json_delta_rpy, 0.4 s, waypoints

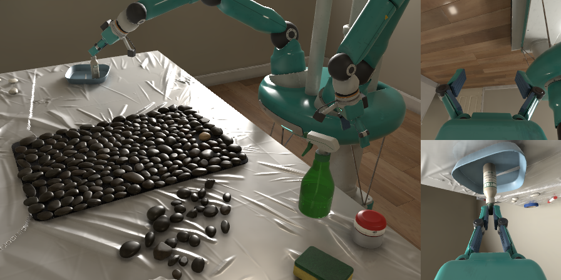R 749 -421 861, 54 -54 -65, 70 71 0, 10. L 227 391 772, -33 9 -94, -26 -97 0, 96. Camera 1142 1196 1404, -42 -76 -49, -88 47 2

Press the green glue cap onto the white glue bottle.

{"right": {"position": {"x": -0.5, "y": 0.3, "z": 8.5}, "rotation": {"roll": -0.3, "pitch": 0.1, "yaw": -0.8}, "grip": 0.00}, "left": {"position": {"x": -0.4, "y": -0.1, "z": 0.1}, "rotation": {"roll": 0.0, "pitch": -0.5, "yaw": 0.0}}}
